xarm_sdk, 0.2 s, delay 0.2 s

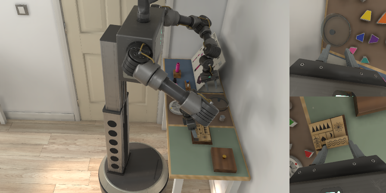R 400 -130 67, 34 6 -94, 17 -98 0, 68. L 481 247 113, 33 -1 -94, -93 -18 -33, 47. Base. Camera 315 -1300 1285, -14 75 -65, 98 21 3
right.set_servo_cartesian([399.5, -130.1, 67.0, -179.9, -20.3, 10.0])
right.set_gripper_position(522)
left.set_servo_cartesian([480.8, 247.0, 112.6, -160.8, -3.9, -80.3])
left.set_gripper_position(359)
base.move(0.0, 0.0, 0.0)

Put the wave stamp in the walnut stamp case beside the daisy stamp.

right.set_servo_cartesian([399.0, -128.9, 58.3, -179.9, -20.4, 10.0])
right.set_gripper_position(446)
left.set_servo_cartesian([480.8, 246.7, 112.7, -160.8, -3.9, -80.3])
